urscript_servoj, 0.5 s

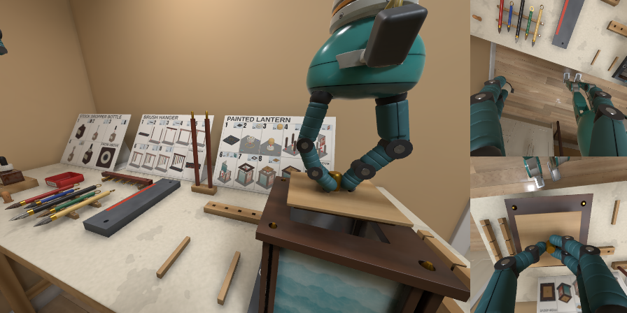R joints 108 57 -85 118 103 -80 10, 381 -100 215, 0 -1 -100, 30 95 -1, 4, tips 0 -11 145, 12 9 146, -12 9 147. L joints 97 93 -61 94 -72 110 -62, 415 419 376, -1 0 -100, 1 -100 0, 126, tips 0 75 145, 12 -74 147, -12 -74 147. Torso joints 473. Base. Camera 201 7 290, 95 7 -29, 8 -100 0
servoj([1.8907, 0.9947, -1.4798, 2.0587, 1.7902, -1.3946, 0.1675]) # right
rq_move(248) # right
set_thumb([0.000, -0.011, 0.145]) # right
set_index([0.012, 0.009, 0.146]) # right
set_middle([-0.012, 0.009, 0.147]) # right
servoj([1.6975, 1.6278, -1.0564, 1.6337, -1.2591, 1.9228, -1.0820]) # left
rq_move(0) # left
set_thumb([0.000, 0.075, 0.145]) # left
set_index([0.012, -0.074, 0.147]) # left
set_middle([-0.012, -0.074, 0.147]) # left
set_torso([0.473])
set_base([0.000, 0.000, 0.0000])

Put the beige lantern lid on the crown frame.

servoj([1.8525, 1.0172, -1.4883, 2.1141, 1.7062, -1.3290, 0.2034]) # right
rq_move(255) # right
set_thumb([0.000, -0.002, 0.141]) # right
set_index([0.012, 0.002, 0.143]) # right
set_middle([-0.012, 0.001, 0.144]) # right
set_base([0.000, 0.000, -0.0001])
